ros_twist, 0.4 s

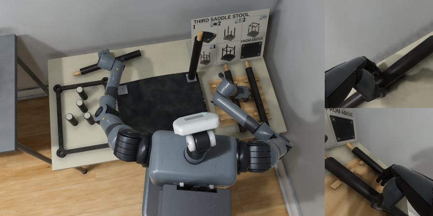R 491 -264 64, -1 0 -100, 26 -96 0, 48, tips 17 14 123, 26 79 125, 6 79 125, -15 79 121. L 668 463 15, 0 0 -100, -90 -43 0, 33, tips 17 -21 124, 26 -70 125, 6 -71 124, -15 -71 121. Base. Camera -149 85 1550, 34 3 -94, 8 -100 0

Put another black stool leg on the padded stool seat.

right_twist: {linear: {x: 0.000, y: 0.000, z: 0.000}, angular: {x: 0.00, y: 0.00, z: 0.00}}
right_gripper: {position: 0.048}
right_thumb: {thumb_x: 0.000, thumb_y: 0.000, thumb_z: 0.000}
right_index: {index_x: 0.000, index_y: 0.000, index_z: 0.000}
right_middle: {middle_x: 0.000, middle_y: 0.000, middle_z: 0.000}
right_ring: {ring_x: 0.000, ring_y: 0.000, ring_z: 0.000}
left_twist: {linear: {x: 0.000, y: 0.000, z: 0.019}, angular: {x: 0.00, y: 0.00, z: 0.00}}
left_gripper: {position: 0.017}
left_thumb: {thumb_x: 0.003, thumb_y: -0.015, thumb_z: -0.004}
left_index: {index_x: 0.000, index_y: 0.013, index_z: -0.003}
left_middle: {middle_x: 0.000, middle_y: 0.009, middle_z: -0.001}
left_ring: {ring_x: 0.000, ring_y: 0.000, ring_z: 0.000}
cmd_vel: {linear: {x: 0.000, y: 0.000}, angular: {z: 0.000}}
